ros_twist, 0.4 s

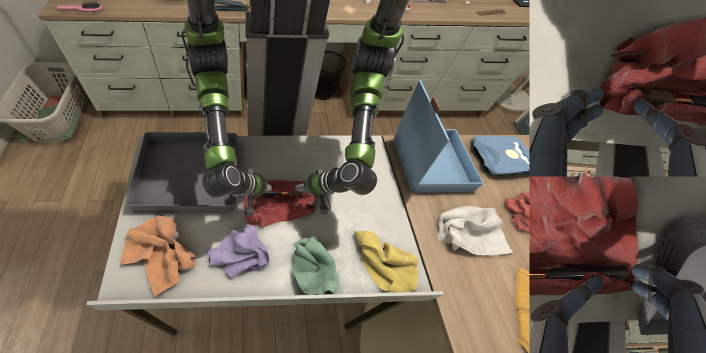R 284 -111 37, -40 0 -92, 3 -100 -1, 36, tips 0 -27 145, 12 26 147, -12 26 147. L 281 85 36, -40 0 -91, 2 -100 -1, 38, tips 0 29 146, 12 -26 147, -12 -26 146. Base. Camera 780 -110 868, -55 4 -83, 3 100 3

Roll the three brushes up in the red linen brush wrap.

right_twist: {linear: {x: 0.017, y: 0.000, z: 0.018}, angular: {x: 0.01, y: -0.13, z: 0.00}}
right_gripper: {position: 0.036}
right_thumb: {thumb_x: 0.000, thumb_y: 0.000, thumb_z: 0.000}
right_index: {index_x: 0.000, index_y: 0.000, index_z: 0.000}
right_middle: {middle_x: 0.000, middle_y: 0.000, middle_z: 0.000}
left_twist: {linear: {x: 0.016, y: 0.002, z: 0.016}, angular: {x: 0.00, y: -0.13, z: 0.00}}
left_gripper: {position: 0.036}
left_thumb: {thumb_x: 0.000, thumb_y: -0.003, thumb_z: 0.000}
left_index: {index_x: 0.000, index_y: 0.000, index_z: 0.000}
left_middle: {middle_x: 0.000, middle_y: 0.000, middle_z: 0.000}
cmd_vel: {linear: {x: 0.000, y: 0.000}, angular: {z: 0.000}}
